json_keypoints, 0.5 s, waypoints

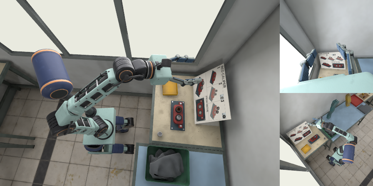R 544 136 704, 93 15 -35, 14 -99 -4, 84. Camera 353 -155 1212, -4 37 -93, 100 -3 -5
{"arm": {"points": [432.6, 118.6, 745.3, 536.3, 187.8, 705.8, 551.1, 84.9, 701.5]}}

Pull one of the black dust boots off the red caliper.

{"arm": {"points": [540.2, 127.1, 603.5, 644.9, 186.6, 555.1, 660.5, 90.1, 571.7]}}
